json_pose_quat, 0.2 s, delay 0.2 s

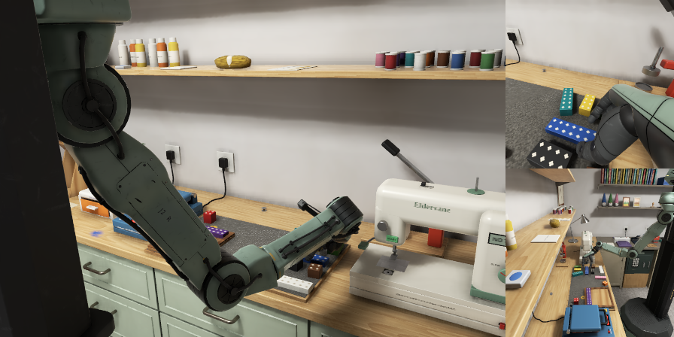R 668 -227 49, 15 48 -86, 97 -26 2, 25, tips 20 25 149, 19 87 151, 8 52 89, -13 49 79. Base. Camera -400 -419 632, 90 31 -29, 31 -95 -4
{"arm": {"position": [0.668, -0.227, 0.049], "rotation": [0.151, -0.765, -0.590, -0.213], "gripper": 0.025, "thumb": [0.020, 0.025, 0.149], "index": [0.019, 0.087, 0.151], "middle": [0.008, 0.052, 0.089], "ring": [-0.013, 0.049, 0.079]}, "base": [0.000, 0.000, 0.000]}

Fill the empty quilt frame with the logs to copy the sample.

{"arm": {"position": [0.669, -0.222, 0.034], "rotation": [0.150, -0.765, -0.589, -0.214], "gripper": 0.015, "thumb": [0.020, 0.031, 0.149], "index": [0.021, 0.078, 0.151], "middle": [0.008, 0.053, 0.090]}}
